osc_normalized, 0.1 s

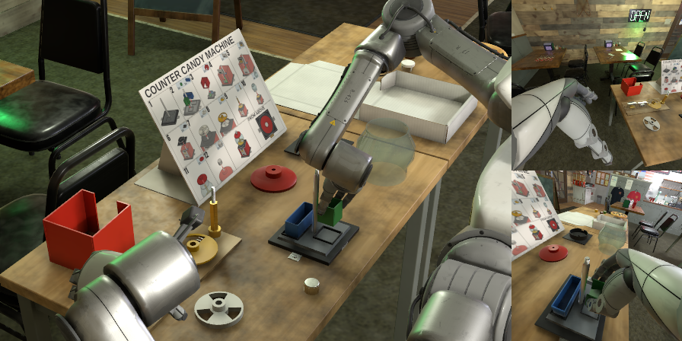R 515 -240 102, 39 -1 -92, 0 -100 1, 35, tips 14 25 133, 25 76 135, 7 76 134, -11 76 131. L 443 449 392, 8 -54 -84, -99 -14 0, 104, tips 9 10 133, 25 -112 135, 6 -113 135, -11 -113 131. Base. Camera -109 1046 1092, 45 -71 -54, -85 -53 0

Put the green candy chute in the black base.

[-0.001, 0.005, -0.040, 0.000, 0.000, 0.000, 0.61, 0.000, 0.000, 0.006, 0.000, 0.000, 0.000, 0.000, 0.000, 0.000, 0.000, 0.000, 0.000, 0.000, 0.000, 0.000, 0.000, 0.000, 0.000, -1.00, 0.000, 0.000, 0.000, 0.000, 0.000, 0.000, 0.000, 0.000, 0.000, 0.000, 0.000, 0.000, 0.000, 0.000, 0.000]
